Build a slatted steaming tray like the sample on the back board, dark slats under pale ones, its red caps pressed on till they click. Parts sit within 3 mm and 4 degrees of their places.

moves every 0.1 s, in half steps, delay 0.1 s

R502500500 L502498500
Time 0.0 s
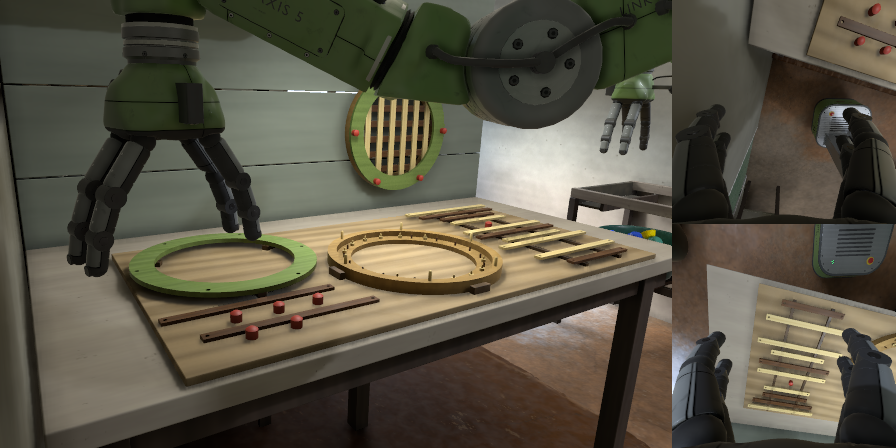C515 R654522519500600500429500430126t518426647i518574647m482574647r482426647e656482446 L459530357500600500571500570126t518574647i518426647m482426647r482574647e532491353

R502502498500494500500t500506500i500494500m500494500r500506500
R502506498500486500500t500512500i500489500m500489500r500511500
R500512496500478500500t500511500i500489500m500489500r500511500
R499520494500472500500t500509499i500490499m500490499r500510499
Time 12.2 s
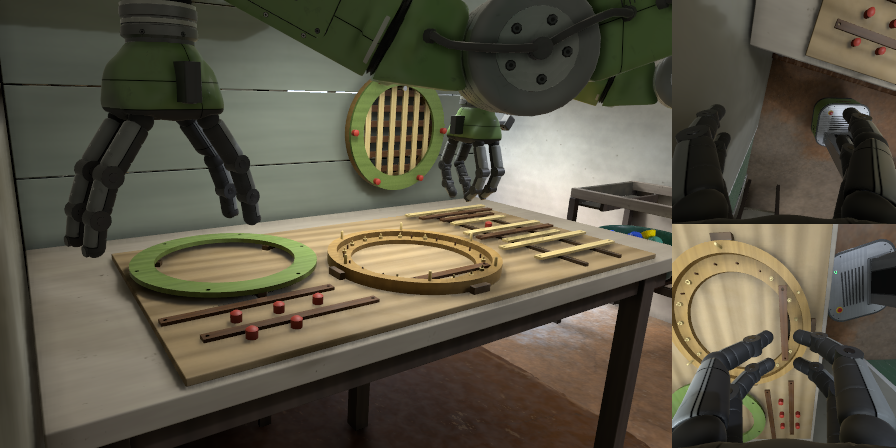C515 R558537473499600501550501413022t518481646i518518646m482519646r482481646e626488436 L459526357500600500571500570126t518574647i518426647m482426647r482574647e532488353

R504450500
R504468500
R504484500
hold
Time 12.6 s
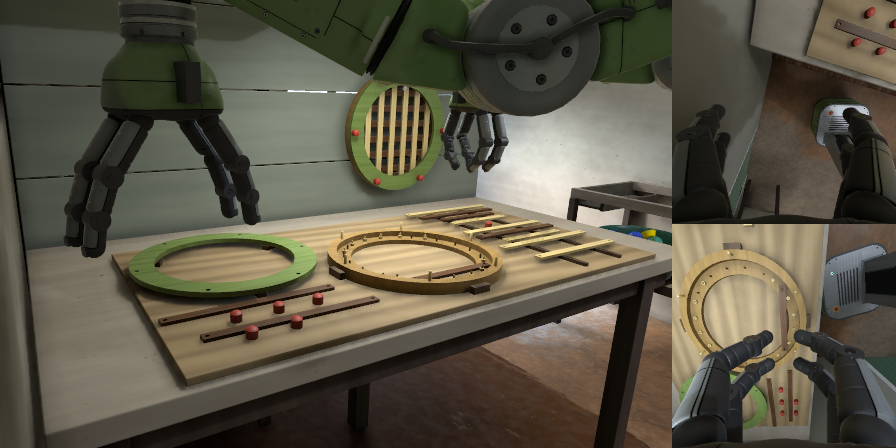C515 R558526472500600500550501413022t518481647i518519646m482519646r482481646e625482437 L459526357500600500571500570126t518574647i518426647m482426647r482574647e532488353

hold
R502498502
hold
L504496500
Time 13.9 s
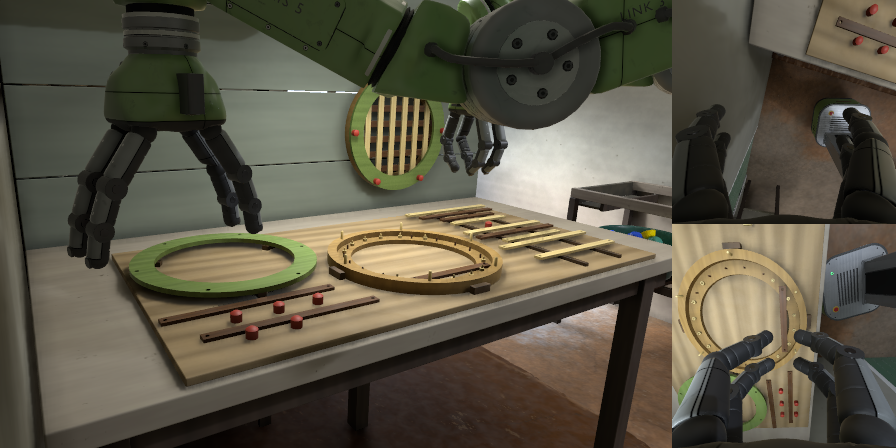C515 R558530473500600500550500413022t518481647i518519646m482519646r482481646e625486437 L459530357500600500571500570126t518574647i518426647m482426647r482574647e532493353

R502550500e498548500 L502548500e498548500
R502548500e498548502 L502546502e498548500
R502546500e498546502 L504544502e498546500
R504544500e498544502 L504542500e500544500
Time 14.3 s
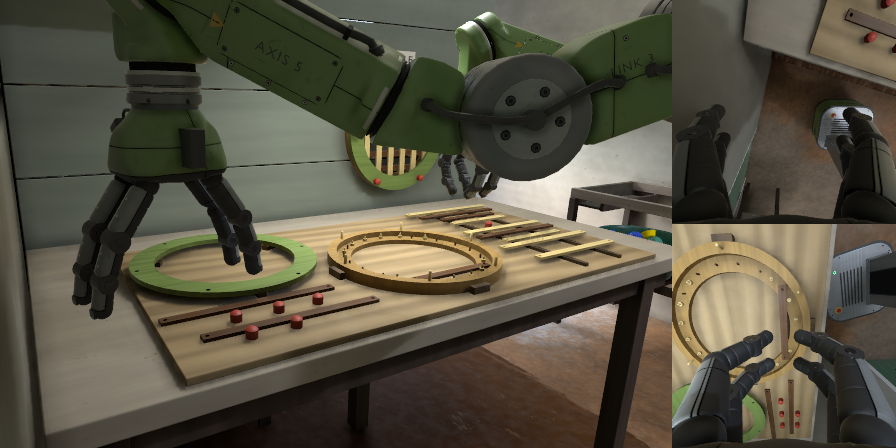C515 R558540473500600500550500413022t518481647i518519646m482519646r482481646e625493437 L459540357500600500571500570126t518574647i518426647m482426647r482574647e532501353

R504540500e498542502 L504540500e498542500
R504540500e498542502 L504538500e498542500
R504542500e498544502 L504540500e498542500
R504542500e498544502 L502540500e498542500
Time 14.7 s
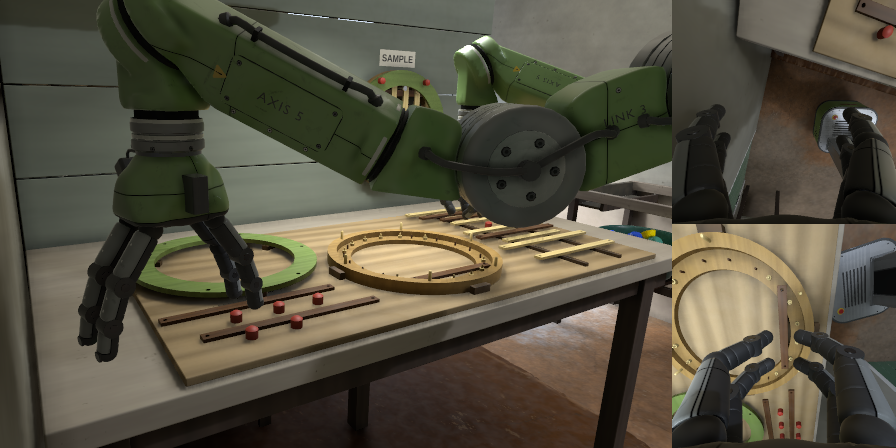C515 R558549473500600500550500413022t518481647i518519646m482519646r482481646e625503437 L459549357500600500571500570126t518574647i518426647m482426647r482574647e532510353

R502540500e498542502 L502538500e498542500
R502540500e498542502 L502538500e498542500
R502538500e498540502 L504538500e498542500
R504532500e496536502 L504530500e498536500
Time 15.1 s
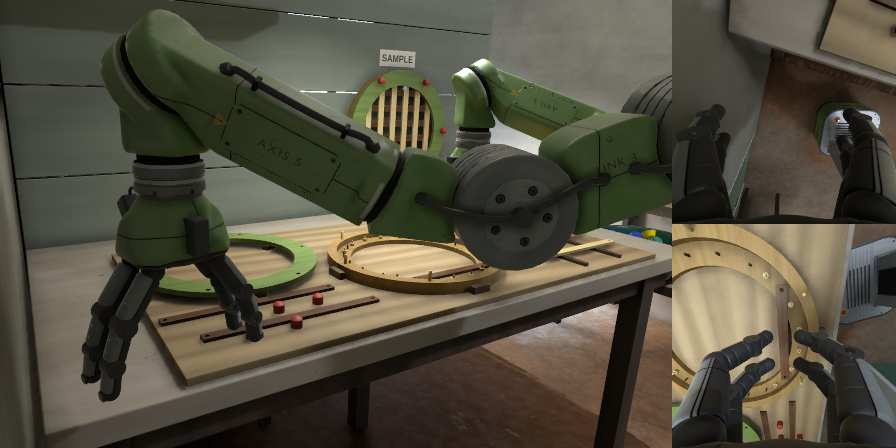C515 R558558473500600500550500413022t518481647i518519646m482519646r482481646e625512437 L459558357500600500571500570126t518574647i518426647m482426647r482574647e532519353

R504518500e496526502 L504518500e496524500
Re496512502
hold
R502500500
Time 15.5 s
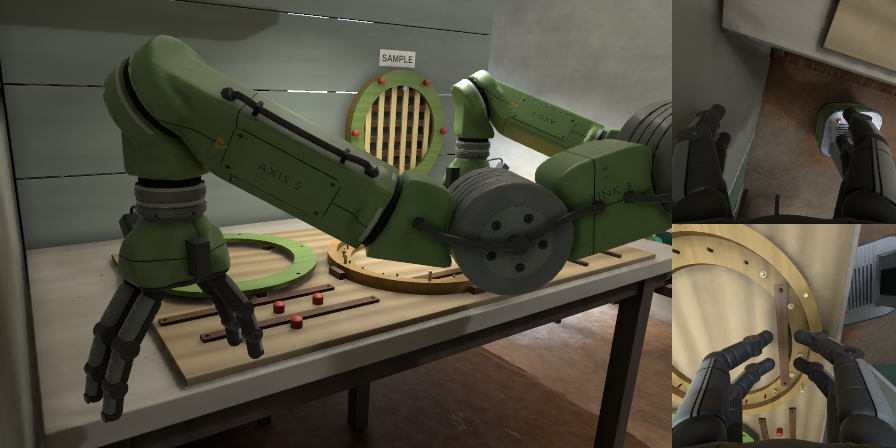C515 R558561473500600500550500413022t518481647i518519646m482519646r482481646e625518437 L459561357500600500571500570126t518574647i518426647m482426647r482574647e532525353

hold
hold
B501497500
B506488501
B513476502
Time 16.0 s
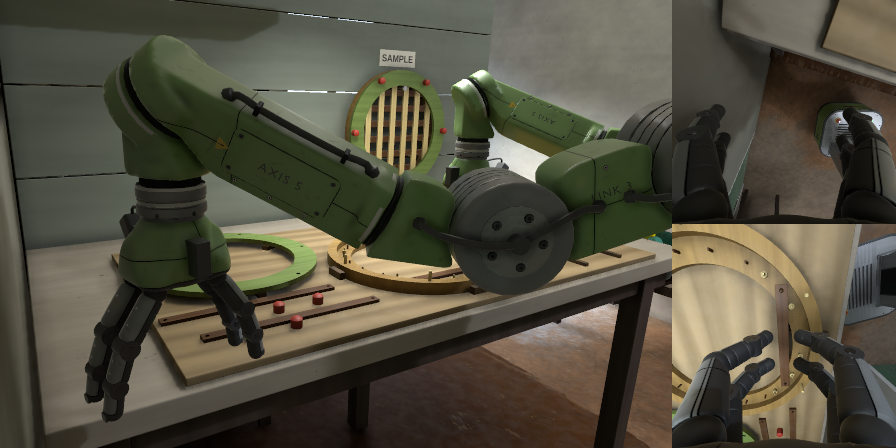C515 R559561473500600501550501413022t518481647i518519646m482519646r482481646e625518439 L460562358500600501571499570126t518574647i518426647m482426647r482574647e533525355

B517469503
B514472502
B507485501
hold
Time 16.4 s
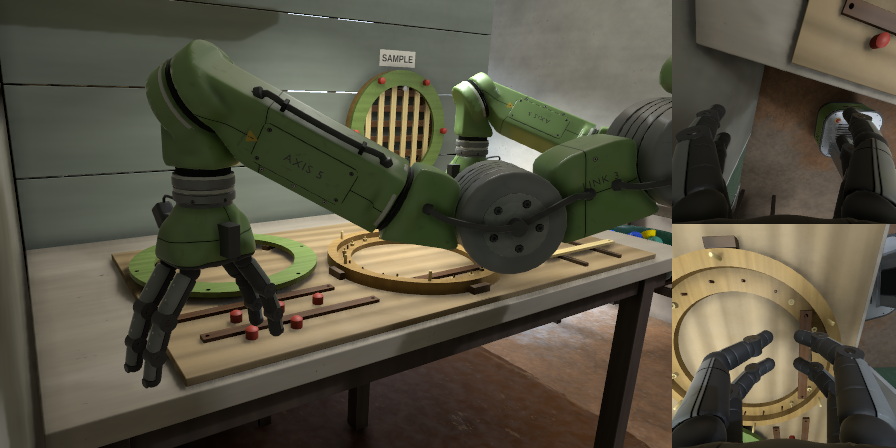C515 R562562487500600499550500413022t518481647i518519646m482519646r482481646e628518449 L464561371500600499571501571126t518574647i518426647m482426647r482574647e536525365

hold
hold
hold
hold
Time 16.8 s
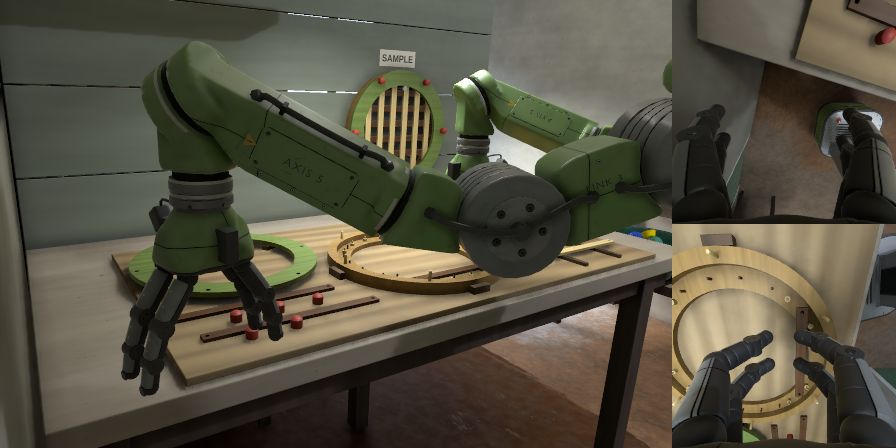C515 R561561483500600501550501414022t518481647i518519646m482519646r482481646e629518450 L463562366500600501571499571126t518574647i518426647m482426647r482574647e536525365

hold
hold
L502498496
hold
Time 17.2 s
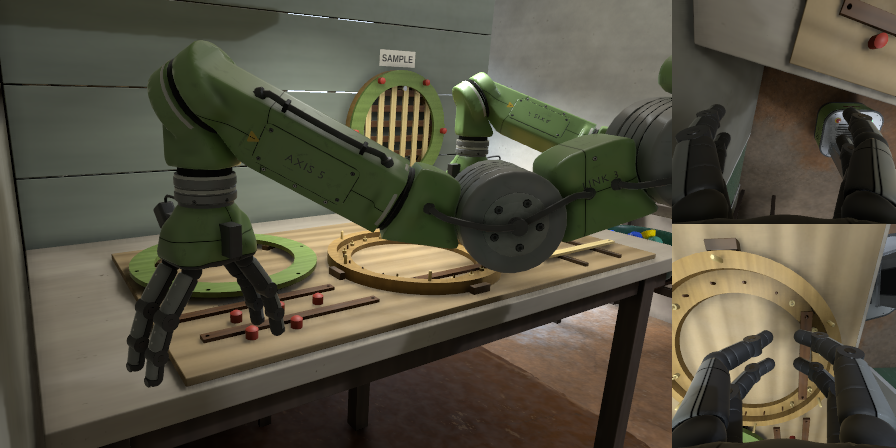C515 R562562486500600500550500413022t518481647i518519646m482519646r482481646e629518450 L464561369500600500571500571126t518574647i518426647m482426647r482574647e536525365

hold
hold
hold
hold
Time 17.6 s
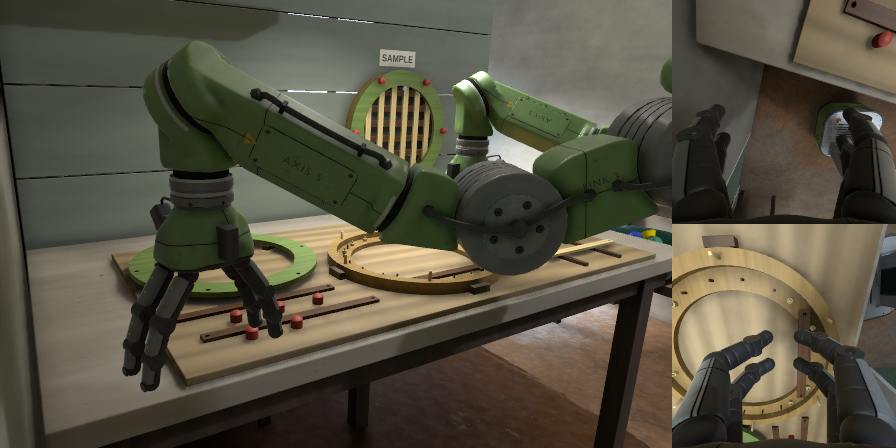C515 R562562485500600500550500414022t518481647i518519646m482519646r482481646e629518450 L463561368500600500571500571126t518574647i518426647m482426647r482574647e536525365

hold
hold
hold
R504498500 L504498504500512500500t500494500i500506500m500506500r500494500
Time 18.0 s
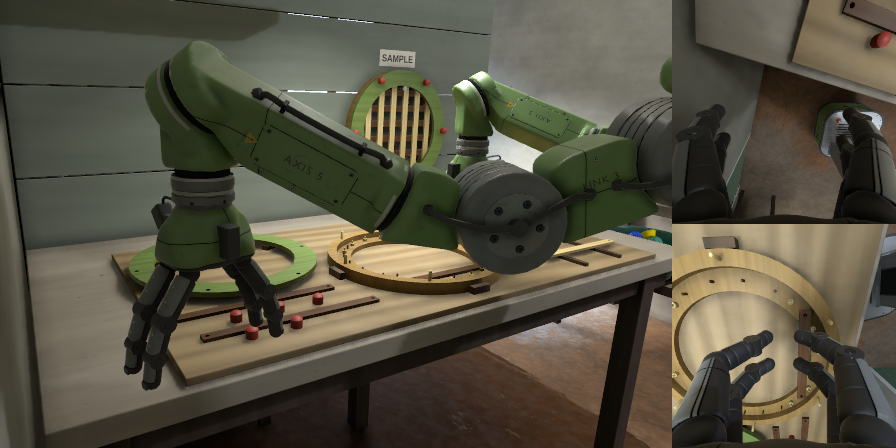C515 R562562485500600500550500414022t518481647i518519646m482519646r482481646e629518450 L464561368500600500571500571126t518574647i518426647m482426647r482574647e536525365

R506498501 L507498509500524500500t500489500i500511500m500511500r500489500
R509500505 L510498519500530500500t500489500i500512500m500512500r500488500
R511500505 L515498526500536500500t500491500i500511500m500511500r500489500
R515500504 L518500536500538500500t500494500i500511500m500511500r500489500
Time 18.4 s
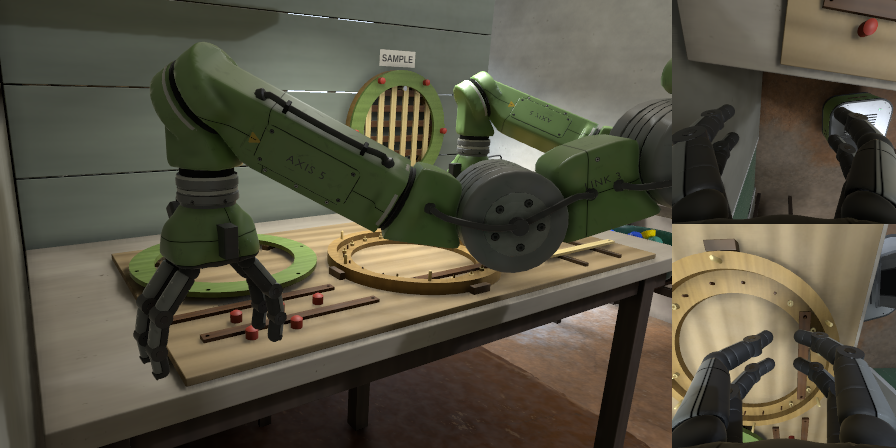C515 R563562485500600500550500414022t518481647i518519646m482519646r482481646e629518450 L465562371500600500582500557108t518562647i518438647m482438647r482562647e537524366

R517498506 L521502542500538500500t500495500i500511500m500511500r500489500
R519498508 L524502548500538500500t500495500i500511500m500511500r500489500
R523498509 L524500550500538500500t500493500i500511500m500511500r500489500
R527500511 L524502552500536500500t500492500i500511500m500511500r500489500
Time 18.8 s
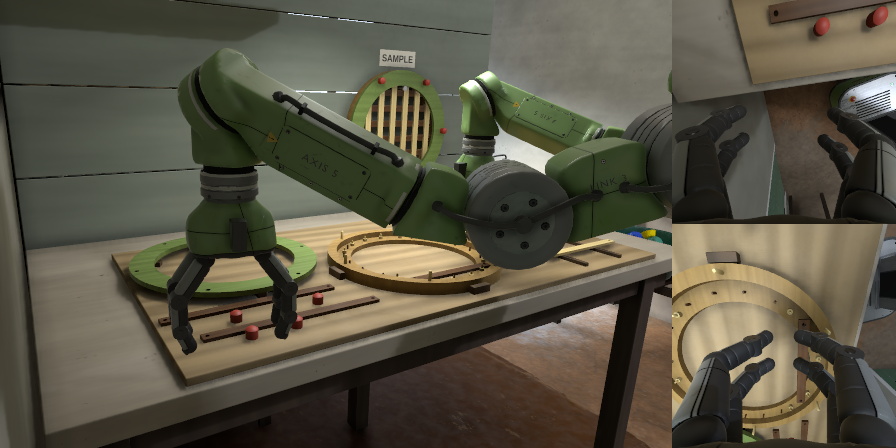C515 R566562487500600500550500414022t518481647i518519646m482519646r482481646e631518450 L469562380500600500595500532088t518555647i518451647m482451647r482549647e540525370

R528498513 L526502551502536500500t500491500i500512500m500512500r500488500
R530500513 L524502552502538500500t500491500i500512500m500512500r500488500
R532500514 L524502552500538500500t500491500i500512500m500512500r500488500
R532500514 L524502552500538500500t500492500i500512500m500512500r500488500
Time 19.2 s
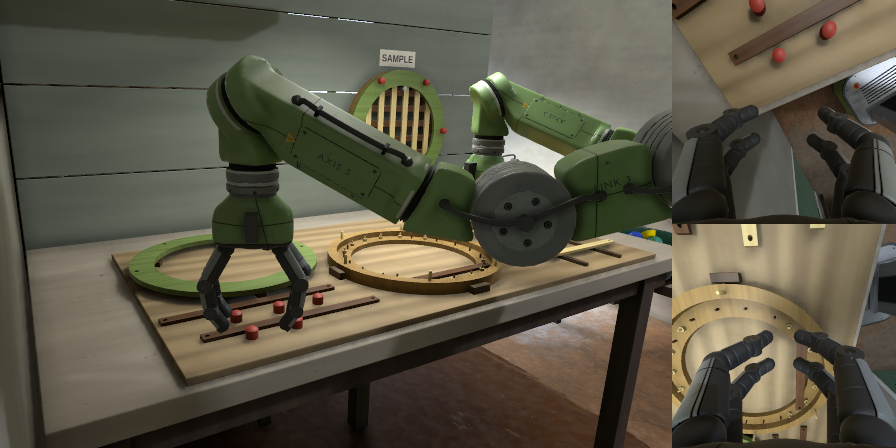C515 R572562490500600500550500414022t518481647i518519646m482519646r482481646e634518450 L473563391500600500600500504063t518544647i518465647m482465647r482535647e544526374

R530498513 L524502552500538500500t500490500i500513500m500513500r500487500
R530498513 L524504552500538500500t500488500i500507500m500507500r500493500
R532500512 L524502550502536500500t500488500i500506500m500506500r500494500
R532500514 L524502550502536500500t500487500i500504500m500504500r500496500
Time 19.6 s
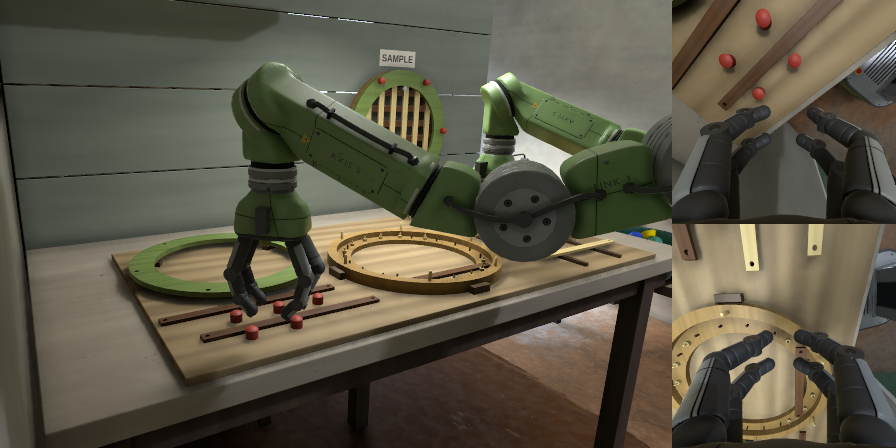C515 R578562493500600500550500414022t518481647i518519646m482519646r482481646e638518449 L478564403500600500597500476037t518531647i518477647m482477647r482523647e546526378

R532498514 L524502552500538500500t500496499i500508498m500508498r500492498
R530498513 L524502552500538500500t500489496i500519493m500519493r500481493
R530500513 L524502550500538500500t500498500i500501500m500501500r500499500
R530500513e510508501 L524502550500538500500t500492498i500506498m500506498r500494498
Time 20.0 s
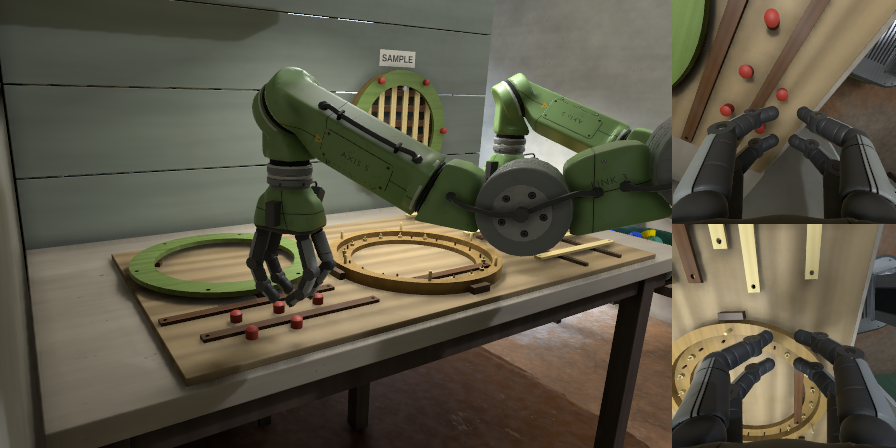C515 R584561496500600500550500414022t518481647i518519646m482519646r482481646e642518449 L482565414500600500587500451013t518519645i518490643m482490643r482510643e549526382

R530500513e508510501 L524502550502538500500t500501502i500490503m500490503r500510503
R527500511 L523500546502538500500
R523498509 L519498540500536500500
R519498508 L516500530500536500500
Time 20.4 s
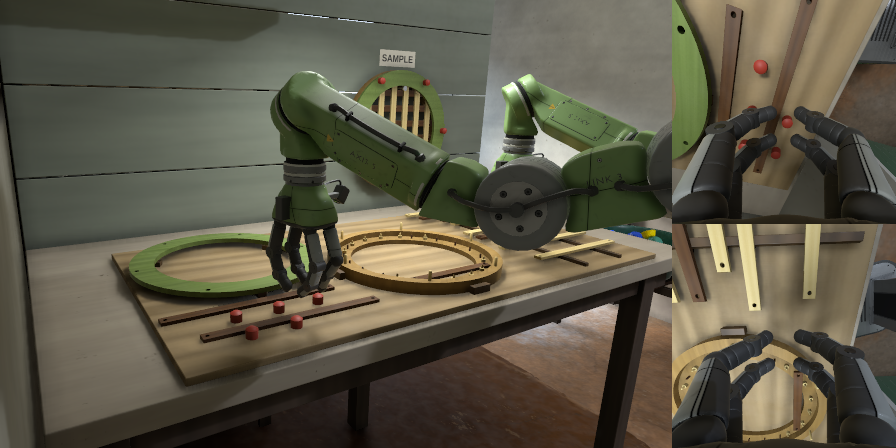C515 R589562499500600500550500414022t518481647i518519646m482519646r482481646e644520448 L487565424500600500570500428020t518519647i518483646m482483646r482517646e550526386

R517500506 L513504521502536500500
R515500504 L507514511502528500500
R512498503 L505524505500516500500
L502528502500506500500
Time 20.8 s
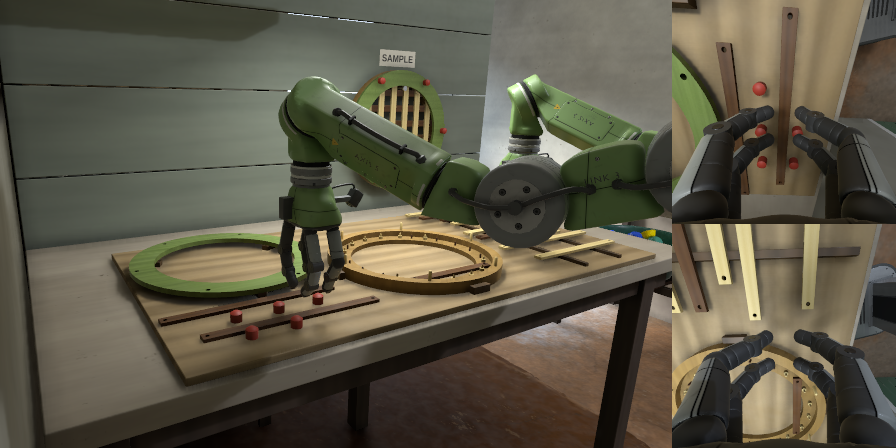C515 R592562500500600500550500414022t518481647i518519646m482519646r482481646e646520448 L488568428500600500552500414022t518519647i518481646m482481646r482519646e551526388

R504498502 L502526498
L502514498
hold
hold
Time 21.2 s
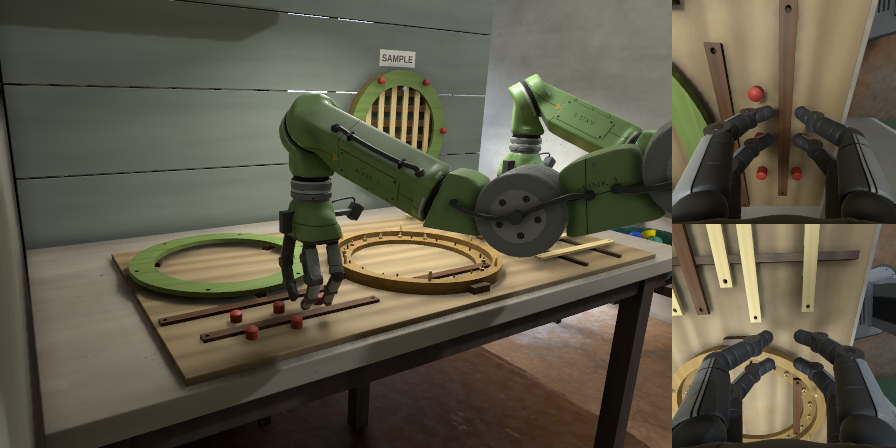C515 R593561500500600500550500414022t518481647i518519646m482519646r482481646e646520448 L489572428500600500551500414022t518519647i518481646m482481646r482519646e552528388

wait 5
L500500500
hold
hold
hold
L506512497500502502500
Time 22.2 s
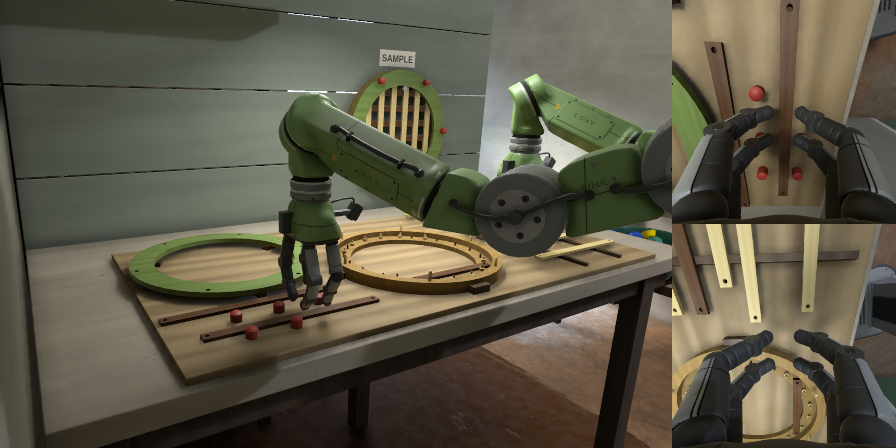C515 R593562500500600500550500414022t518481647i518519646m482519646r482481646e646520448 L488572428500600500551500414022t518519647i518481646m482481646r482519646e551528388

L510526497
L508528499
L504518500
L502510498
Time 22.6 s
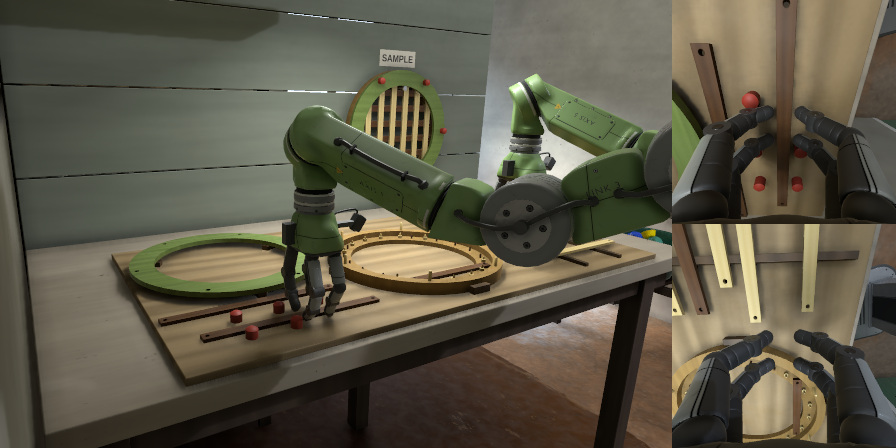C515 R593561500500600500550500414022t518481647i518519646m482519646r482481646e646520448 L489577428500600500550500413022t518519647i518481646m482481646r482519646e553531388

L502506498
hold
hold
Lt500495500i500504500m500504500r500496500
hold
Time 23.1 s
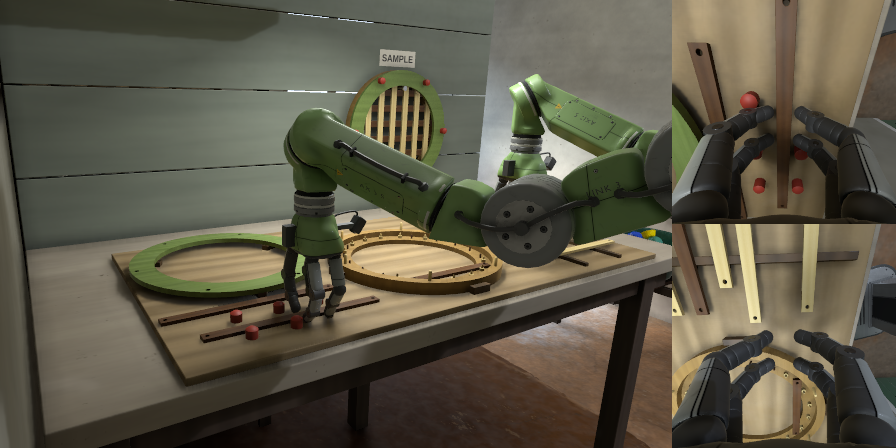C515 R593561500500600500550500414022t518481647i518519646m482519646r482481646e646520448 L489577428500600500550500413022t518519647i518481646m482481646r482519646e553531388

Li500504500m500504500r500496500
Lt500495500i500504500m500504500r500496500
Lt500495500i500504500m500504500r500496500
Lt500494500i500499500m500499500r500501500
Lt500495498i500505498m500505498r500494498
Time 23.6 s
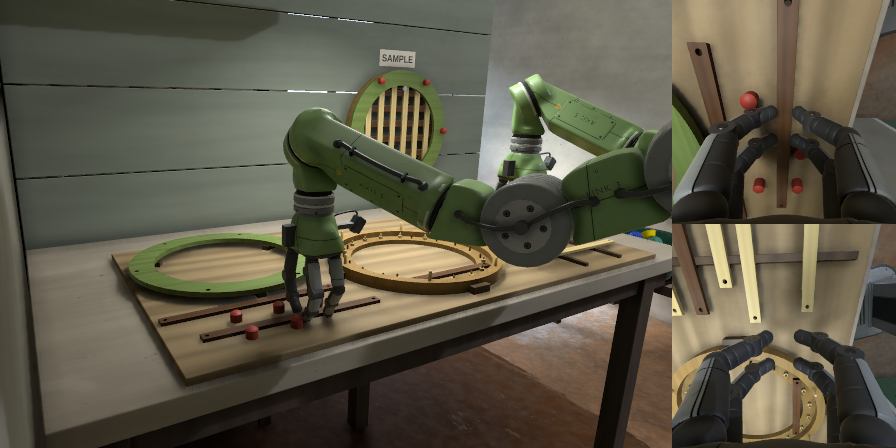C515 R593561500500600500550500414022t518481647i518519646m482519646r482481646e646520448 L489577428500600500550500413014t518515647i518485647m482485647r482515647e553531388

Lt500494497i500509496m500509496r500491496
Lt500493497i500511496m500511496r500490497
Li500509497r500492498
L502496498m500508498
L502480498r500491497
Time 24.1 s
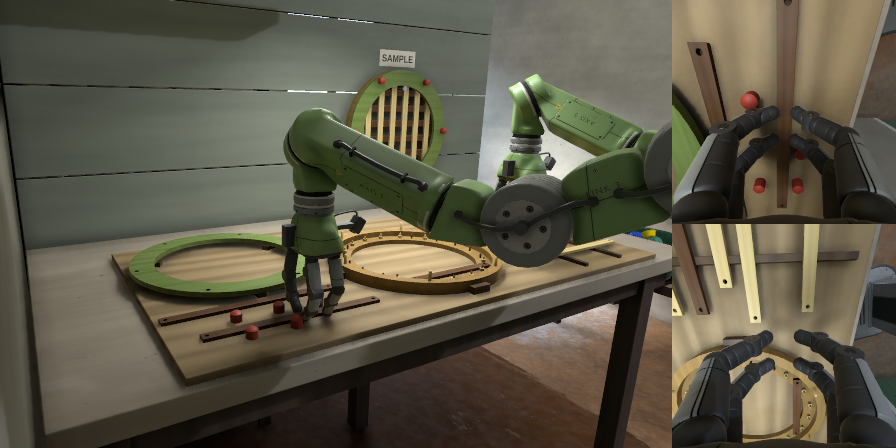C515 R593561500500600500550500414022t518481647i518519646m482519646r482481646e646520448 L489577428500600500550500413011t518514647i518487646m482487646r482514646e553531388

L506460503
L516438512t500497499i500506498m500506498r500492497
L534438530i500507498m500508497r500491496
L555456554t500495498i500508497m500509496r500489495
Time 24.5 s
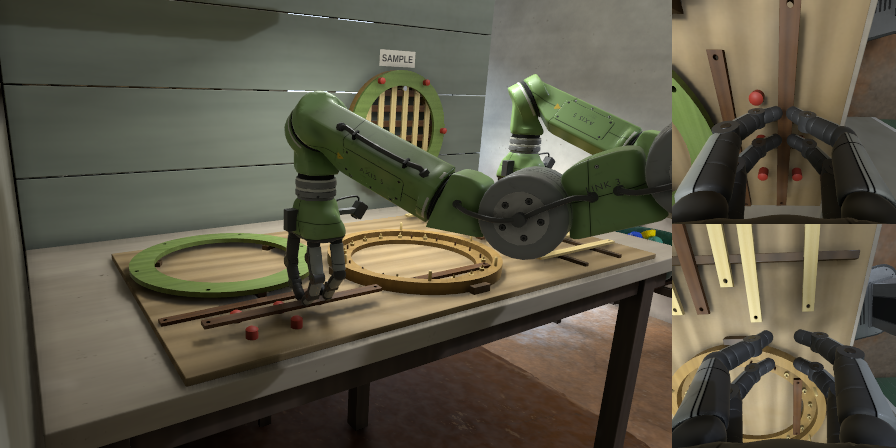C515 R593561500500600500550500414022t518481647i518519646m482519646r482481646e646520448 L491568430499600500550501413003t518509645i518490645m482490645r482512646e554527389

Re498502502 L571478572i500510496m500510496r500488495e525482527
L578492579t500494497i500511495m500511495r500487494e528490531
R502500500 L578498583t500493496i500512494m500513494r500485493e526498533
L578500581t500492496i500513493m500514493r500484492e524502535
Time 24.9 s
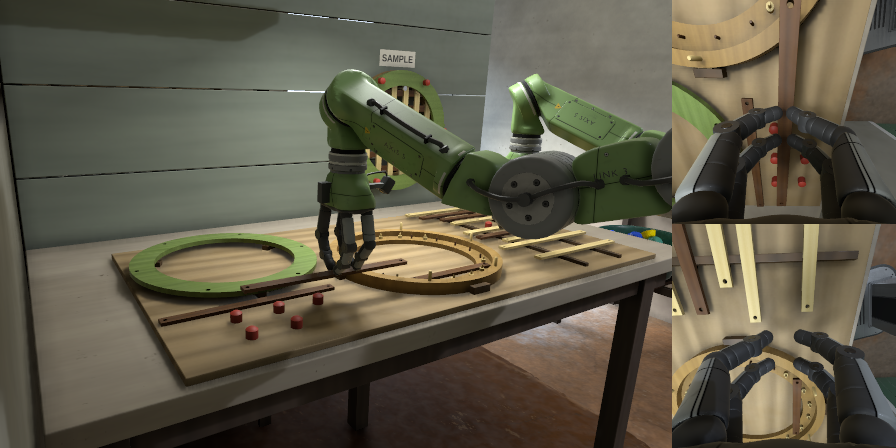C515 R593562500500600500550500414022t518481647i518519646m482519646r482481646e646520448 L506564446499600500550500413003t518509645i518491645m482490645r482512646e560525396

L580496581t500491496i500515493m500515493r500483492e525498537
L580498581t500490495i500516492m500516492r500482491
L580498581t500489495i500517492m500518491r500480490
L580498581t500488494i500518491m500519490r500479489
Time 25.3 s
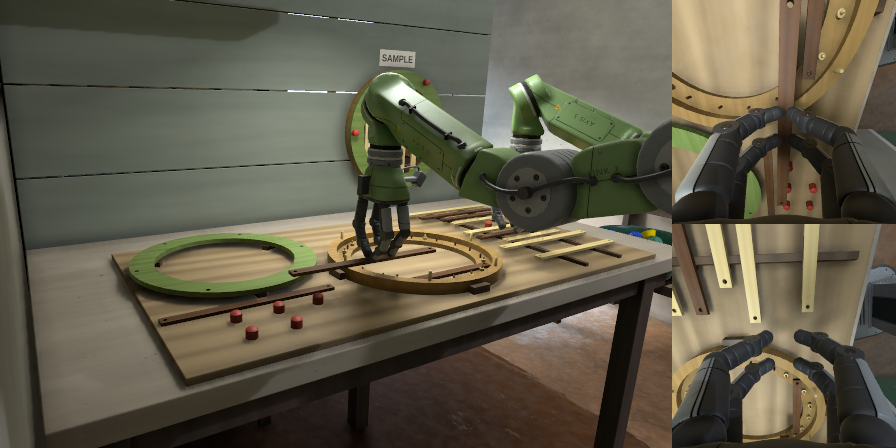C515 R593562500500600500550500414022t518481647i518519646m482519646r482481646e646520448 L520564461499600499550500413003t518509645i518491645m482490645r482512646e563525402

L580498581502498500500
L578498581
L576498578
L571498572
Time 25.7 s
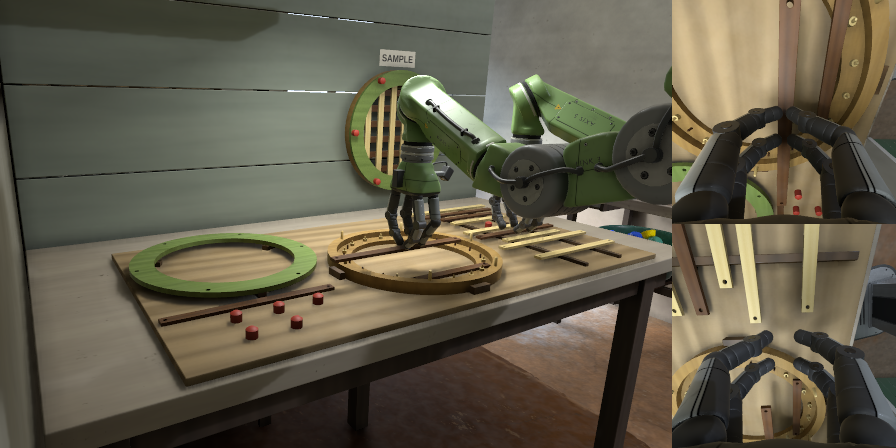C515 R593562500500600500550500414022t518481647i518519646m482519646r482481646e646520448 L537564480499600499551500414003t519509645i518491645m482490645r482512646e568523413

L555504554
L534518532
L514528512
L504528502
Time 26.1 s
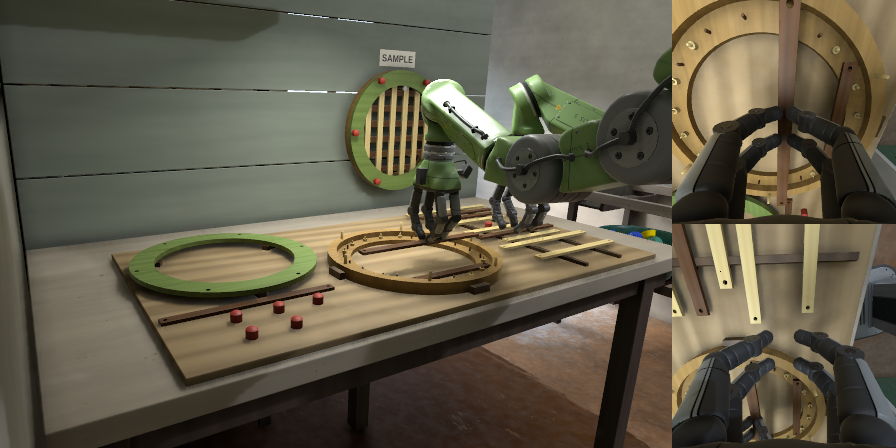C515 R593562501500600500550500414022t518481647i518519646m482519646r482481646e646520448 L549566492499600499551500414003t519509645i518491645m482490645r482512646e572521421

L500520498
hold
hold
hold
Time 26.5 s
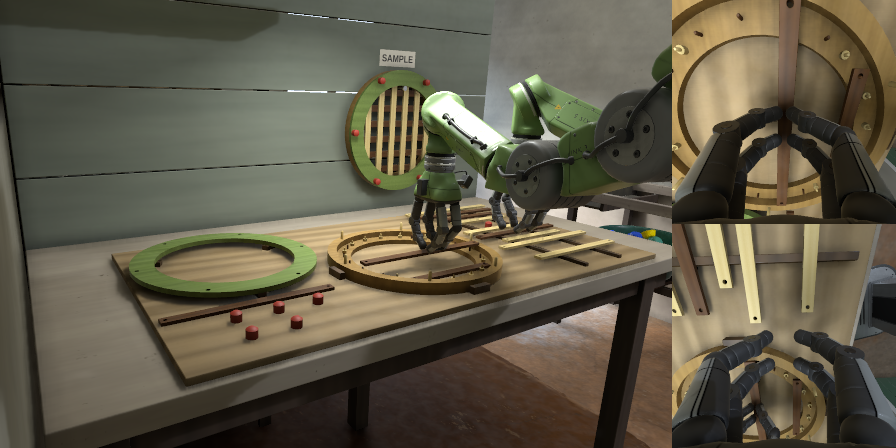C515 R593562500500600500550500414022t518481647i518519646m482519646r482481646e646520448 L549571493500600500551500414003t519509645i518491645m482490645r482512646e573523421

hold
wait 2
L498500496
hold
L500498496
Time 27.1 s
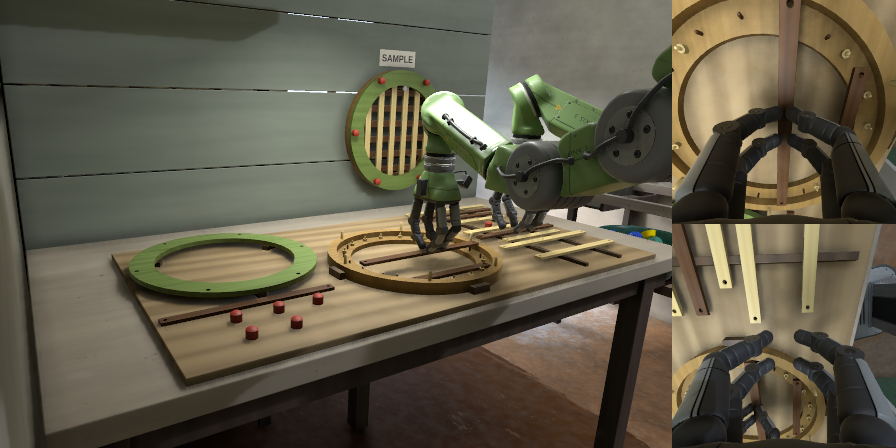C515 R593562501500600500550500414022t518481647i518519646m482519646r482481646e646520448 L549571493500600500551500414003t519509645i518491645m482490645r482512646e573523421

hold
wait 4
L498504498
L494508501500498502500
L496508500
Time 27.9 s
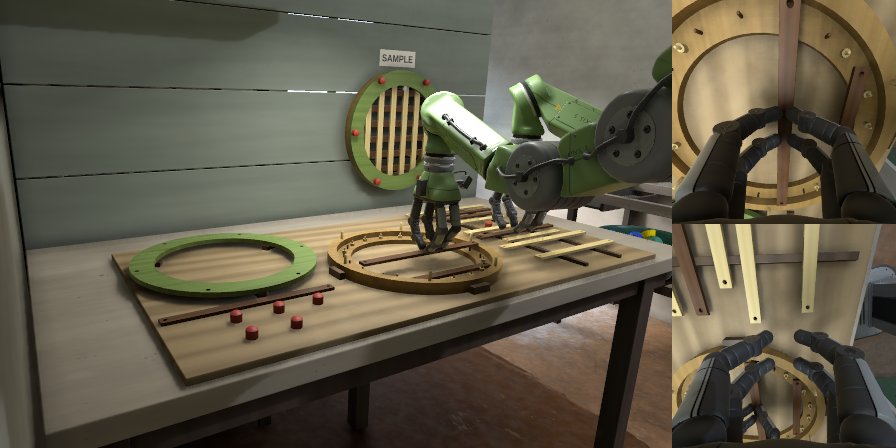C515 R593562501500600500550500414022t518481647i518519646m482519646r482481646e646520448 L549571493499600500551500414003t519509645i518491645m482490645r482512646e572524420

L500506498
L502508496
L500514496
L500518496
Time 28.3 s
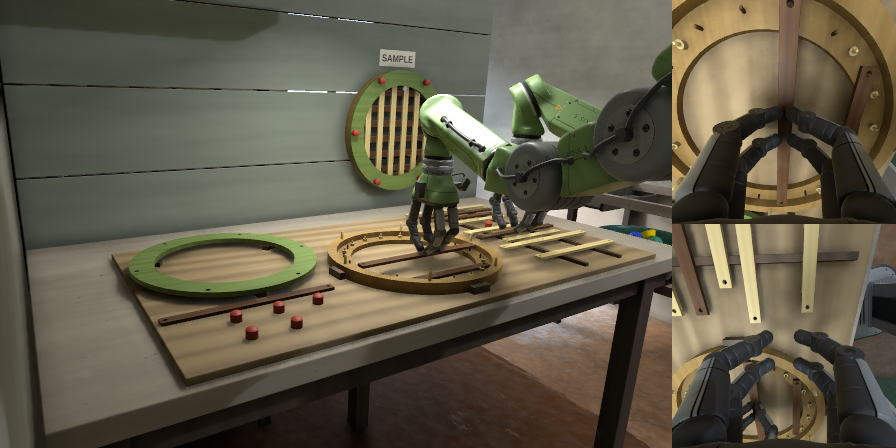C515 R593562500500600500550500414022t518481647i518519646m482519646r482481646e646520448 L548572493499600501551501414003t519509645i518491645m482490645r482512646e572524421

L502522496
hold
hold
hold
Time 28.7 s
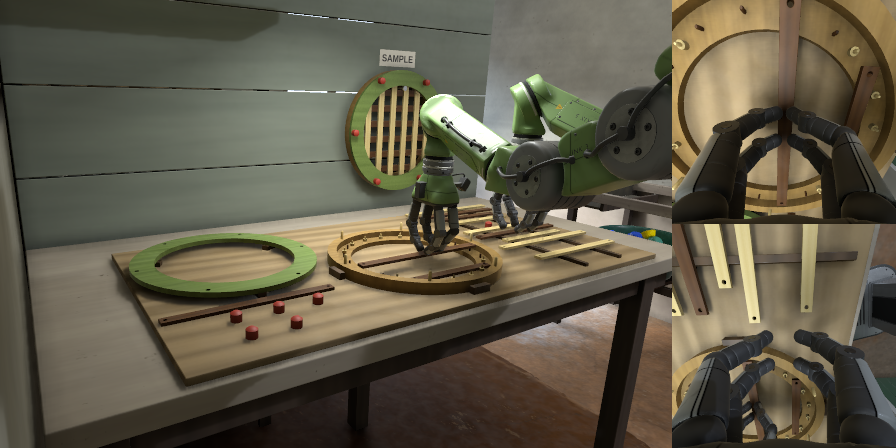C515 R593562500500600500550500414022t518481647i518519646m482519646r482481646e646520448 L548572493499600501551502414003t519510645i518491645m482490645r482512646e572524421

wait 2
L501514494
L501506494
L502498496
L502492496
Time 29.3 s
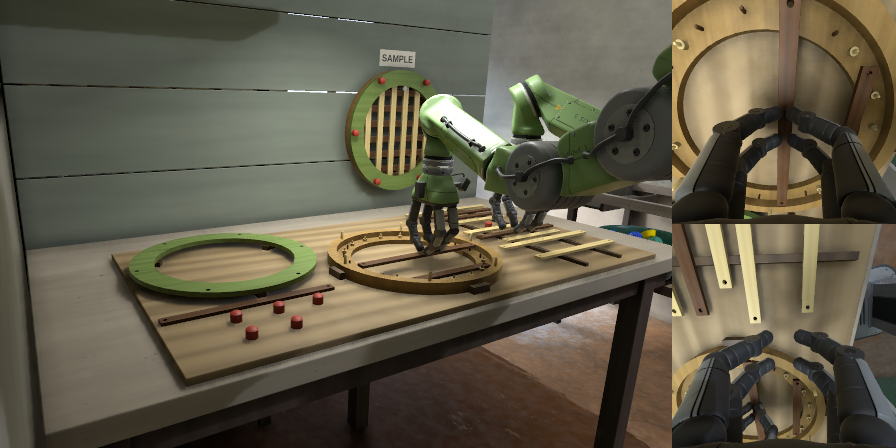C515 R593562501500600500550500414022t518481647i518519646m482519646r482481646e646520448 L548572493499600500551501414003t519509645i518491645m482490645r482512646e572524421

L502490496
hold
hold
hold
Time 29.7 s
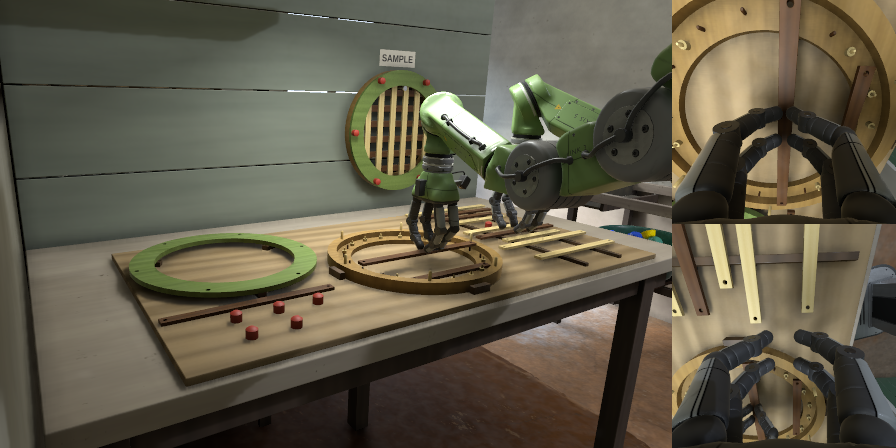C515 R593562500500600500550500414022t518481647i518519646m482519646r482481646e646520448 L548571493499600500551501414003t519509645i518491645m482490645r482512646e572523421

hold
hold
L500498496
hold
hold
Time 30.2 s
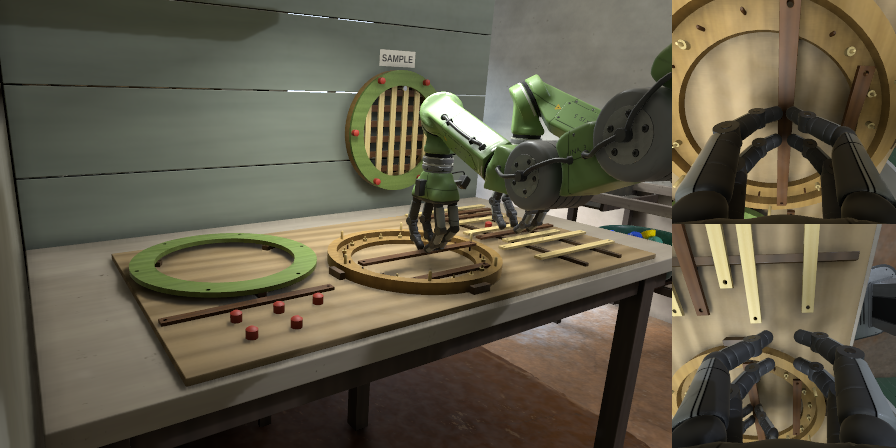C515 R593562501500600500550500414022t518481647i518519646m482519646r482481646e646520448 L548571493499600500551501414003t519509645i518491645m482490645r482512646e572523421

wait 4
L496502496
L491506493
L493506493
L498506496
